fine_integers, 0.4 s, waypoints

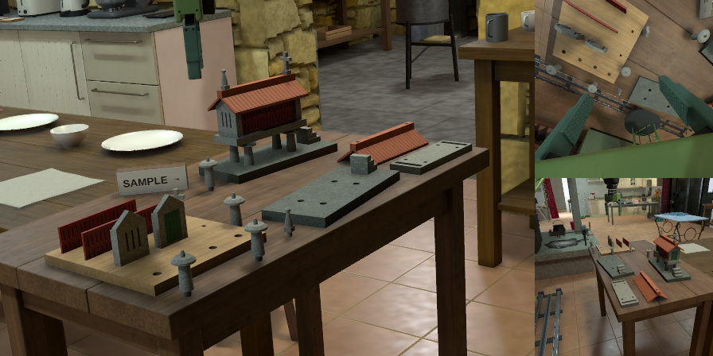R 989 4 301, 0 0 -100, 0 -100 0, 104. Base. Camera 905 1613 548, -2 -96 -28, -100 4 -8
98852,393,30147,31411,-1,3,10400,0,0,0

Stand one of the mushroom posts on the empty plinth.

99689,6735,25336,31436,-184,-419,6400,-5,-8,0
